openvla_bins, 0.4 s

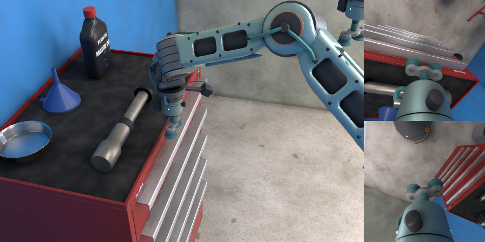R 391 -187 980, 4 79 62, -88 32 -36, 40. L -22 22 1095, 3 79 61, -29 59 -75, 40. Camera 1712, -4 -79 -62

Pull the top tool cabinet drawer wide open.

128 128 128 128 128 128 255 125 135 147 129 129 127 255
